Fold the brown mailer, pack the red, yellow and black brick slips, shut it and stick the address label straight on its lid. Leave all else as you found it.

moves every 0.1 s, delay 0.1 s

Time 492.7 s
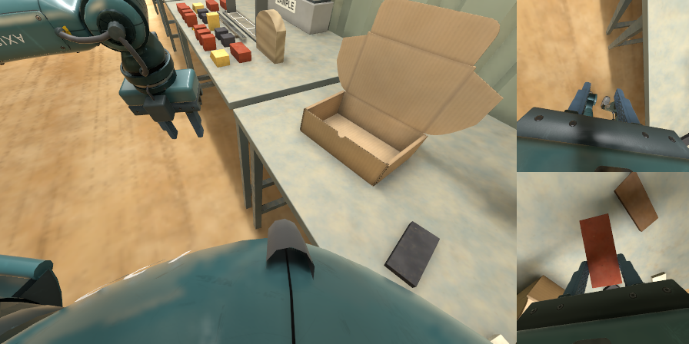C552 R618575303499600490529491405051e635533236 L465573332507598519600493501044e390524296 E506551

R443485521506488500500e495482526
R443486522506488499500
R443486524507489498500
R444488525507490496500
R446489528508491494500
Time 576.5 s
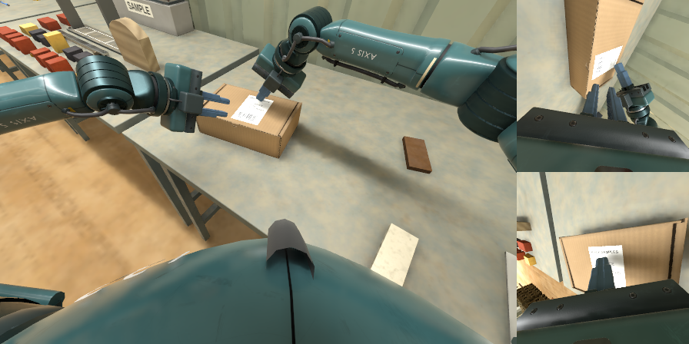C552 R500579375460583539581552474000e579534304 L481567347566553554524418552016e377540281 E506551

R498515495 L484493487499500500534
R500512500 L492497494
hold
hold
hold
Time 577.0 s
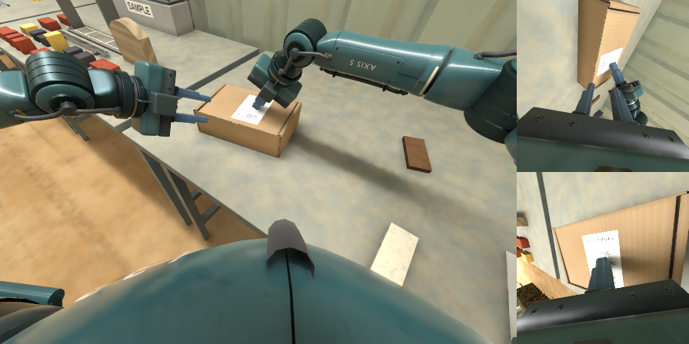C552 R498582373459583539581552474000e580535304 L475564342566553554524418552039e374539275 E506551

hold
R500504500
R498496496
R495488491 L500500500
R491489482
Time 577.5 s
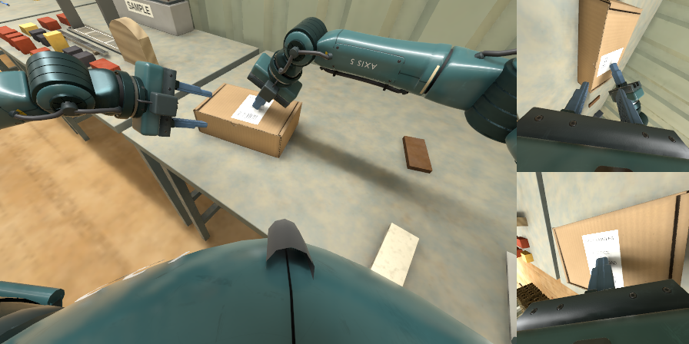C552 R498581371460583538581552474000e580534304 L475564342566553553524418552050e374539275 E506551

R489498477
R493511485
R498517495
R500513499
R500505500500500499540
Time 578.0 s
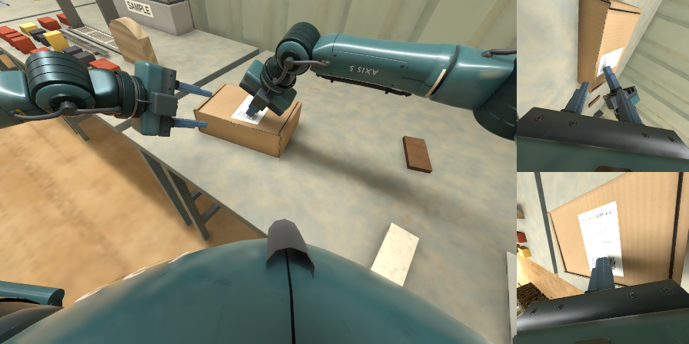C552 R494582364459583539581552474000e581534304 L475564342566553553524418552050e374539275 E506551

R500494500499500499540
R501482497499500499540
R504474486500500500540
R506476471500500500534
R508484460
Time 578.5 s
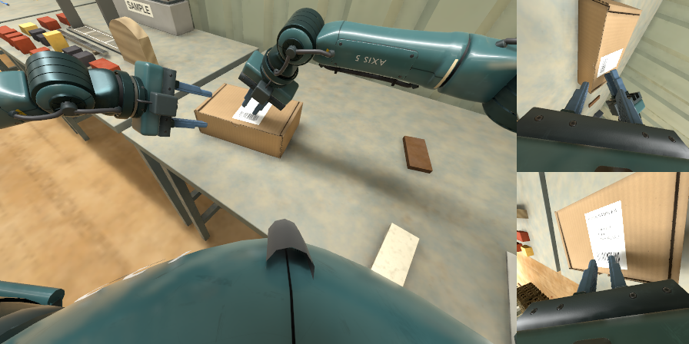C552 R496574360460583539581552474030e585529302 L475564342566553553524418552050e374539275 E506551

R509490452
R510492449
R510493450
R508495459
R506496470
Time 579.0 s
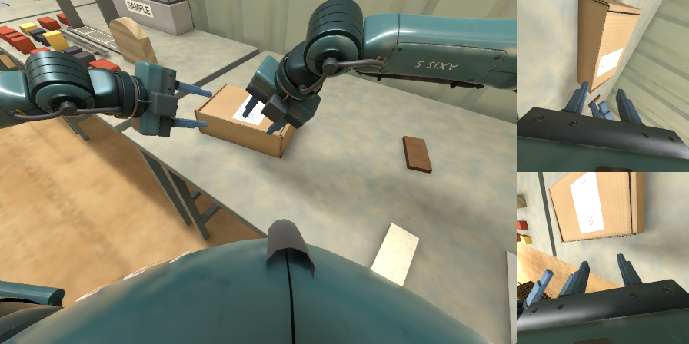C552 R501569334460583539581552474050e597524295 L475564342566553553524418552050e374539275 E506551

R503498483
hold
hold
hold
hold
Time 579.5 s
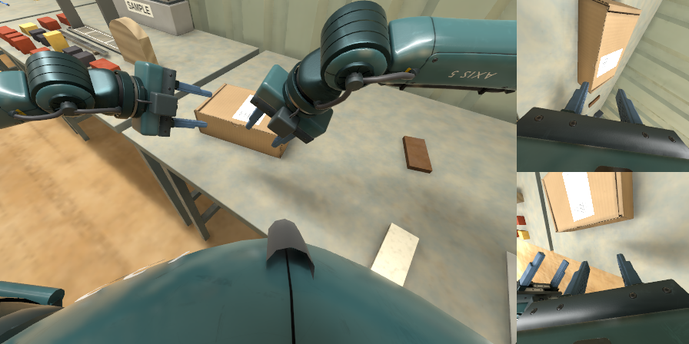C552 R502568327460583539581552474050e599523294 L475564342566553553524418552050e374539275 E506551

hold
hold
hold
hold
hold
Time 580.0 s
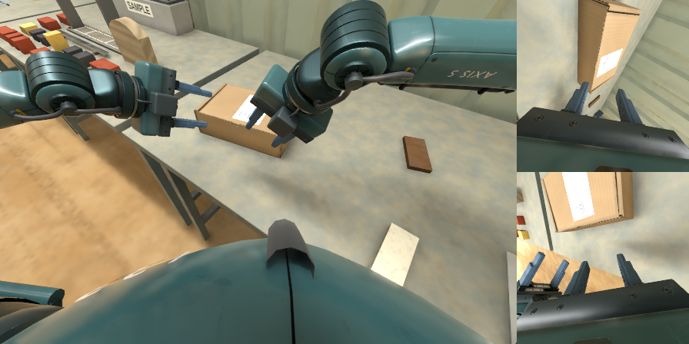C552 R502568327460583539582552474050e599523294 L475564342566553553524418552050e374539275 E506551

hold
hold
hold
hold
hold
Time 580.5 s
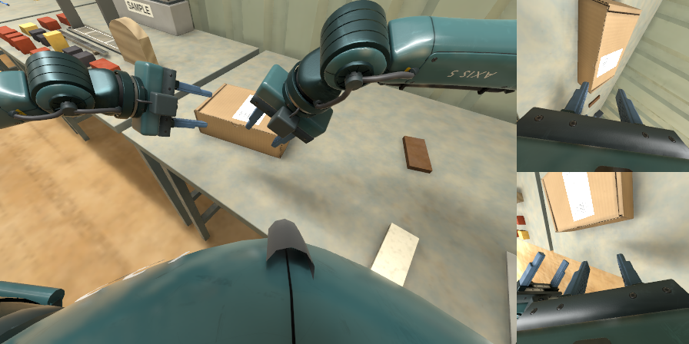C552 R502568327460583539582552474050e598523294 L475564342566553553524418552050e374539275 E506551

done
